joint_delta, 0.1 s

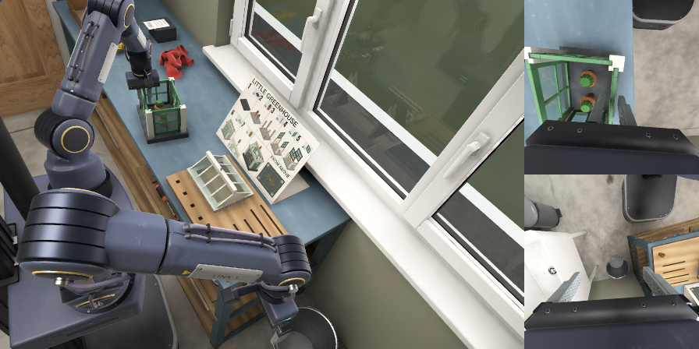R joints 2 4 -20 104 -19 66 -15, 361 -391 1106, 0 0 -100, 0 100 0, 110. L joints 23 35 -40 94 16 41 23, 328 556 914, 0 0 -100, -100 3 0, 22. Torso joints 588. Base. Camera 141 -576 1845, 38 53 -76, 90 -42 16

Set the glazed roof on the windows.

L417454461526463531563508 B500500500
